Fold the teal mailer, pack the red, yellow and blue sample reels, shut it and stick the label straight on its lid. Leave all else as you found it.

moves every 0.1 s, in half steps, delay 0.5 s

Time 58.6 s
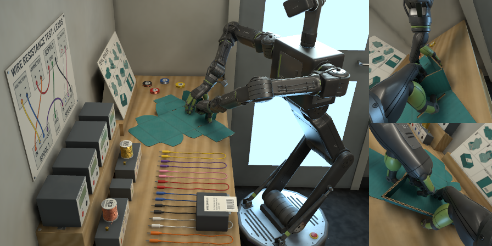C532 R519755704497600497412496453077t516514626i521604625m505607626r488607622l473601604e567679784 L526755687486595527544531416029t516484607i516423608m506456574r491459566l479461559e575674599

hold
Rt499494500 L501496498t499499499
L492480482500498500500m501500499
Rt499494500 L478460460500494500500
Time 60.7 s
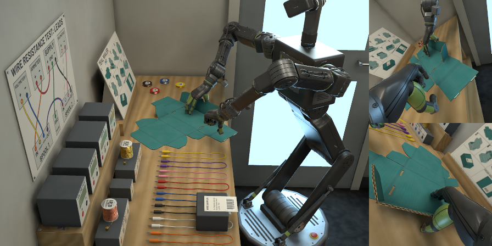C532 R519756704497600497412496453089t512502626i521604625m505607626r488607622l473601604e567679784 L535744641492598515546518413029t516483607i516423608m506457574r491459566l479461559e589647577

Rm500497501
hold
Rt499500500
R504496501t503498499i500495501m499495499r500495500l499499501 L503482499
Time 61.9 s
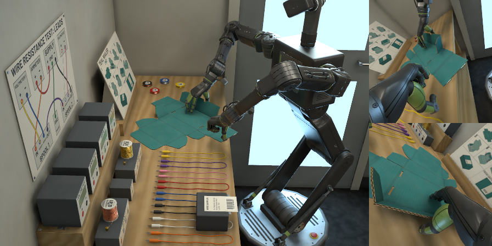C532 R519753706498600498414497450084t515500625i520595627m504601625r488601622l472598605e569678785 L539745632495599509546511412029t516483607i516423608m506457574r491459566l479461559e591647573

R495498507t500503500m500495500r500495500l500497500 L512456424502504501500e550500461
Rt500503500m500495500r500495500l499501499 L512462436500504500500e544506465
Rt500503500m500495500r500495500l499503498 L508478467e521504482
Rt500503500m500495500r500495500 L503494491e503502497
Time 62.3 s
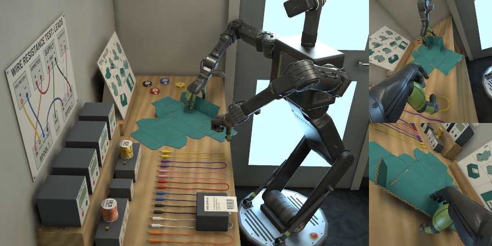C532 R516750710500600501427500432078t515504625i521599626m504595625r488594622l473590609e573676787 L542736615494599512543513411029t516483607i516423608m506457574r491459566l479461559e602642563

Rt500503500m500495500r500495500l499508498 Le497500503
Rt500503500m500495500r500495500 L502500501
Rt500503500m500495500r500495500
Rt500503500m500495500r500495500
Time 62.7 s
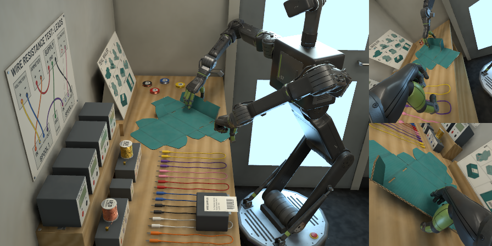C532 R515749711500600500427500432074t515507625i521604625m504589625r488588622l473582611e573676787 L544728600494599513540514409029t516483607i516423608m506457574r491459566l479461559e613642554

R503496497t500503500m500495500r500495500
R502498494t500503500m500495500r500495500 B500500498
R500498494500498500500t500503500m500495500r500495500 B501501496
R501498492500496500500t500503500m500495500r499495500 B501501494
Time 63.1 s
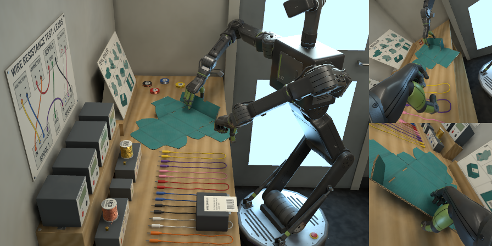C532 R515750711500600500427500432067t515511625i521604625m504583626r488582622l472589609e573676787 L544727600494599512540514409029t516483607i516423608m506457574r491459566l479461559e614642554

R498498487500496500500t500503500m500495500r499495500 B501501492
R497498484500496500500t500503500m500494500r500495500 B501502490
R497498484500496500500t500503500m500494500r500495500 B502502488
R496496482500496500500t500503500m500494500r500495500 B502502487
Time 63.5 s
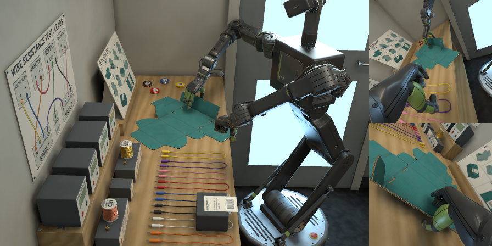C532 R515750711500600500427500432061t515514625i521604625m504577626r488576622l472590609e573676787 L544727600494599512540514409029t516483607i516423608m506457574r491459566l479461559e614642554

R495496479500494500500t500503500m500494500r500495500 B502503485
R495498477500492500500t500504500m500494500r500495500 B503503483
R496498475499492502500m500494500r500495500 B503503482
R494498475499492502500t500504500m500494500r500495500 B503503481
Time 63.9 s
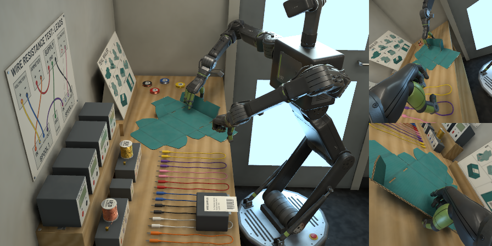C532 R515750711500600500427501431054t515518625i521604625m504570626r487569622l472590609e573676787 L542727602495599513537514408029t516483607i516423608m506457574r491459566l479461559e611642554

R494498475502492501500t500504500m500494500r500495500 B503503480
R494496470502492501500t500504500m500494500r500495500 B503503479
R492496469500492500500t500505500m500494500r500495500 B503504478
R492496468500490500500t500505500m500495500r500495500 B504504477
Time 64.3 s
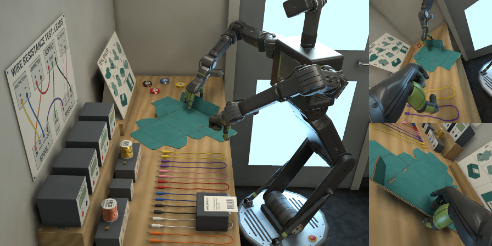C532 R515750711501600500427501431047t515521625i521604625m504562626r487563622l472590609e574677786 L538727605495599513533514407029t516483607i516423608m506457574r491459566l479461559e605642554

R492498468500490500500t500505500r500495500 B504504477
R491498467500490500500t500505499m500498499 B504504477
R492498468500490500500t500503499i500498501m500498499r500514500 B504504476
R492498468499492502500t501510497i500494502m500496498r500520500 B504504476
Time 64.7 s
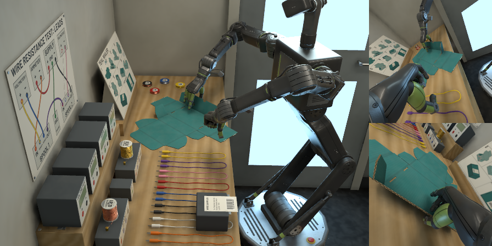C532 R515750711500600501427501431039t515525625i521604625m504555626r487557622l472590609e576679786 L534727610496599513527514405029t516483607i516423608m506457574r491459566l479461559e597642555

R492498468499492502500t501515495i500490503m500494497 B503504476
R492498468500490500500t501515495i500491502m500494497 B503504477
R494496470500490500500i500494501m501492496r500502500l500499500e469498480 B504504477
R494498470500492500500m501491496r500499500 B504504478
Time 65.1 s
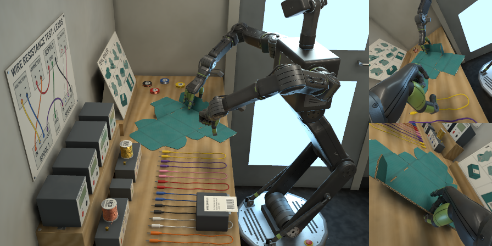C532 R515750710500600501428501431031t515531624i521604625m504551626r488552622l472590609e577680785 L529727615497599513520514403029t516483607i516423608m506457574r491459566l479461559e588642556

R492498469500492500500i500499500 B503503478
R493498472500492500500l500498500 B503503479
R494498475500492500500i500499500m501491495 B503503480
R495498477500494500500 B503503482
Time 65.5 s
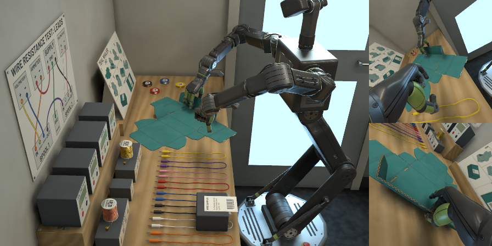C532 R515750710500600500428500431021t515536623i521593628m503551626r488571622l472590609e579681784 L525727621498599513513514402029t516483607i516423608m506457574r491459566l479461559e579642557

R495498477500494500500m502490495l500499500 B503503483
R495498479500494500500 B503503484
R495498479500494500500 B502503486
R496498482500496500500t500511496l500499500 B502502488
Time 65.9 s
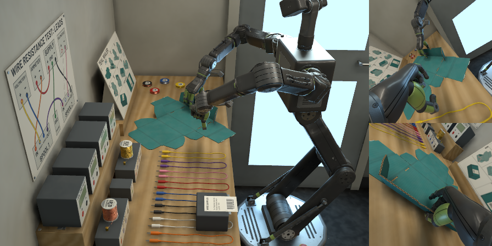C532 R515750710500600500428500431020t515536623i521591628m503551626r488570622l472588609e581681782 L521728627499599514506514401029t516483607i516423608m506457574r491459566l479461559e571642560

R499498485500496500500 B501502490
R498498489 B501501491
R499498491500498500500l500499500 B501501493
R500498494 B501501495
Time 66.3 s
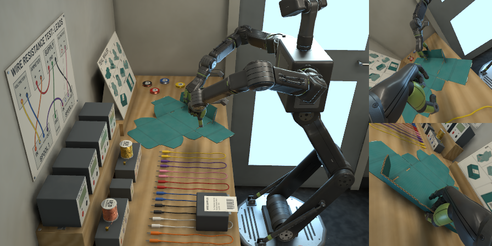C532 R515750710500600500428500431019t516536623i521590628m504550625r488570622l472586609e582682781 L518727631500599514501514401029t516483607i516423608m506457574r491459566l479461559e565642562

B501501497
R501498496
Rm501490495l500499500
hold
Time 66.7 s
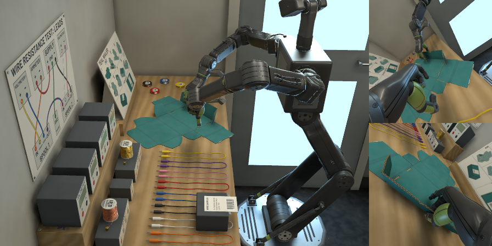C532 R515749710500600500428500431019t516536623i521590628m504550626r488570622l472585609e583682781 L517727634500599514498514401029t516483607i516423608m506457574r491459566l479461559e561642563

hold
R505498498500502500500
R509498499500504500500
R513498498500508500500
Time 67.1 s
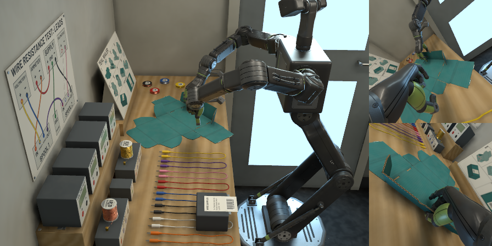C532 R515750710500600500427500431019t516536623i521590628m504550625r488570622l472584609e583683780 L516727635500599514498514401029t516483607i516423608m506457574r491459566l479461559e560642564

R518498496500512500500
R525498494500516500500
R530498494500520500500
R534498493501524498500
R538498490501526498500
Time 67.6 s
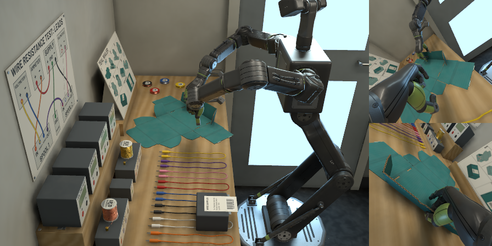C532 R515749710500600500427500432019t516536623i521590628m504550626r488570622l472583609e583683780 L516727635500599514498514401029t516483607i516423608m506457574r491459566l479461559e560642564

R538498488502528501500t499510497m501489494l500499500
R538498488502528501500
R539500486501528498500
R537498486501530498500
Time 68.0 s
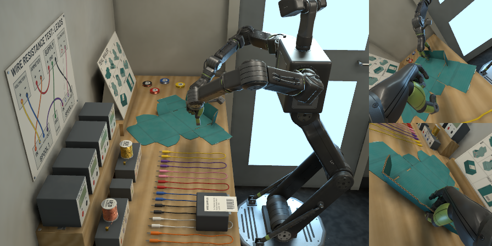C532 R520749709500600500419500441019t516536623i521590628m504550626r488570622l472583609e586683782 L516727635500599514498514401029t516483607i516423608m506457574r491459566l479461559e560642564

R529498485500528500500
R518498485500526500500t500513495l500499500
R514500486500524500500
R512500485500522500500
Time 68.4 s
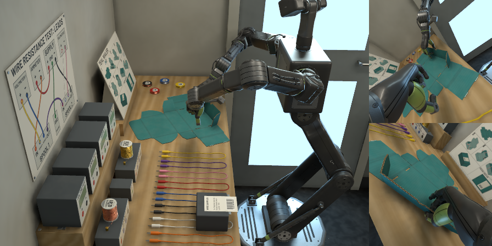C532 R528749707500600501409500459020t516535623i521591628m508549625r488570622l472582609e588686783 L516727635500599514498514401029t516483607i516423608m506457574r491459566l479461559e560642564

R509498486501518498500e473506482
R506498489501514498500
R505498493500508500500t502513496l500499500
R504500495500506500500
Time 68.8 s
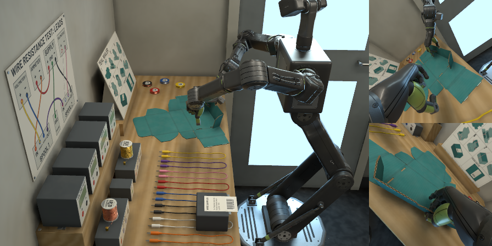C532 R534749704500600500402500479020t516535624i521591628m508549625r488570622l472582609e586689781 L516727635500599514498514401029t516483607i516423608m506457574r491459566l479461559e560642564

hold
hold
R502498501500504500500
R502498501500508500500
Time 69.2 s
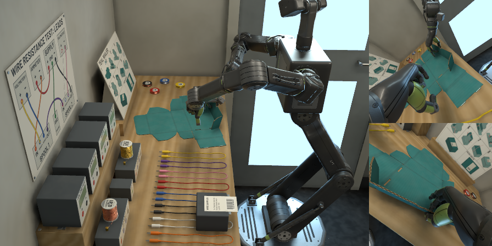C532 R535749702500600500400500492021t516535623i521591628m508549625r488570622l472581609e581691778 L516728635500599514498514401029t516483607i516423608m506457574r491459566l479461559e560642564

R500498500500512500500t503513495m497489493l500499500
R500498500502514501500
R498498499500518500500
R498498499500518500500t505514496m502490495l500499500
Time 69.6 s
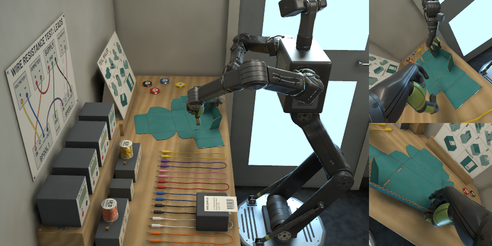C532 R536749701500600500400500495021t516535623i521591628m508549625r488570622l472581609e580692777 L516727635500599514498514401029t516483607i516423608m506457574r491459566l479461559e560642564

R501500498500514500500
R501498498501510498500
Rt502511496m499489493l501499500
hold
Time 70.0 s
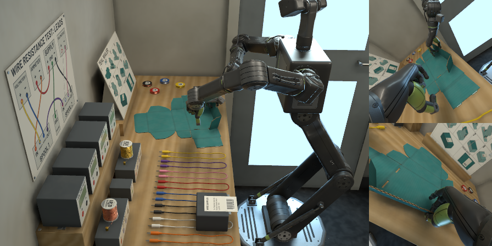C532 R535749701500600500400500503021t514534623i521591628m503550625r488570622l472580609e579693775 L516727635500599514498514401029t516483607i516423608m506457574r491459566l479461559e560642564

hold
hold
hold
hold
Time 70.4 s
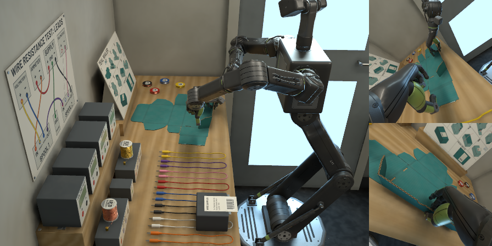C532 R535749701500600500401500513019t517536623i521591628m506550625r488570622l472579609e577694773 L516727635500599514498514401029t516483607i516423608m506457574r491459566l479461559e560642564

R502500501
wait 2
Rt498492500i499507498m497495497r500506500l501502500
Rt498489500i499509498m501504500r501509501l502506499
Rt498488500m502504500r501509501l502508499
Rt498489500i500502500m502508504r501509501l501508498
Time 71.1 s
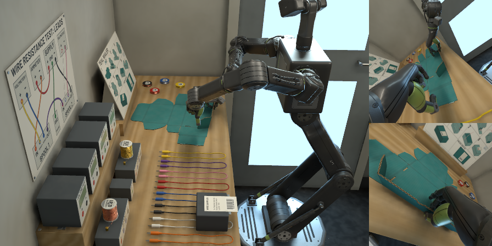C532 R535749701500600500401500514020t518535623i521591628m508549625r488570622l473578609e576695773 L516727635500599514498514401029t516483607i516423608m506457574r491459566l479461559e560642564

Rt499497501i500502500m501508504r500509500l500508498
Rt499500501i500502500m500508503r500509500l499507498
Ri500504499m499506501r500509500
Ri500503499m499505501r500509499
Rt500501500m499506501r499509499l500502500
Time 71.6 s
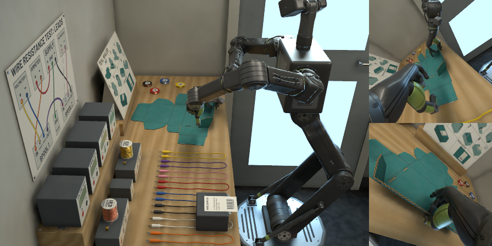C532 R535750701501600500401501514035t516525623i521599626m508551624r488579623l475584609e576695773 L516727635500599514498514401029t516483607i516423608m506457574r491459566l479461559e560642564

R502498501t500502500m498506501r499509499
Rm499506501l500502500
Rt501502500m499506501r500505500l500503499
R503498499t500500499m500506501r500504500l499504499
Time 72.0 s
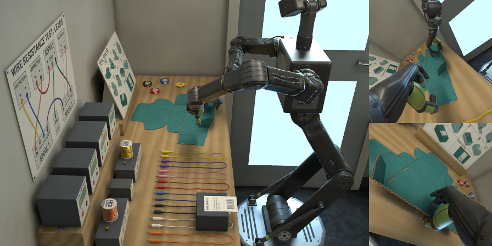C532 R535750701501600500401501514044t515521624i521603625m508558627r488590623l474593606e576695773 L516727635500599514498514401029t516483607i516423608m506457574r491459566l479461559e560642564

R502502501m500506501r500504500l499504499
R502512507499502502500t500498500m500506500r500503500l499504498
R502516511501504503500t499498501m500506500l499505497
Rm499506500l499504498
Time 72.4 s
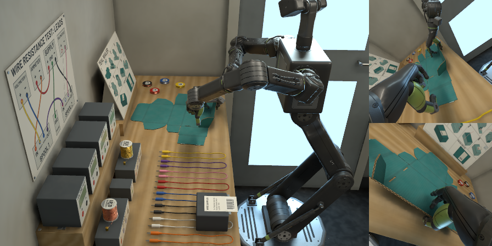C532 R535750702501600500401501514048t515523624i521606624m506565629r488601622l474595606e577695773 L516727635500599514498514401029t516483607i516423608m506457574r491459566l479461559e560642564

Rm499506500l499503498
Rm499506500l499503498
Rm499506500
Rm499506500l501499501
